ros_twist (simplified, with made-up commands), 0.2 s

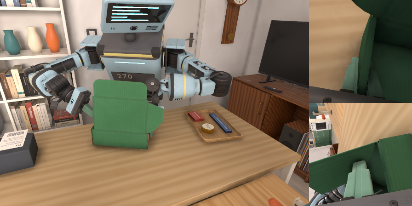R 581 -32 121, 25 84 -47, 3 -50 -87, 0. L 540 169 30, 62 3 -78, 9 -100 3, 9. Base. Camera 1199 280 494, -89 -12 -43, -14 99 2

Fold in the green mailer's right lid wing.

right_twist: {linear: {x: 0.028, y: 0.059, z: 0.012}, angular: {x: 0.02, y: -0.16, z: -0.28}}
right_gripper: {position: 0.000}
left_twist: {linear: {x: 0.000, y: 0.000, z: 0.000}, angular: {x: 0.00, y: 0.00, z: 0.00}}
left_gripper: {position: 0.000}
cmd_vel: {linear: {x: 0.000, y: 0.000}, angular: {z: 0.00}}
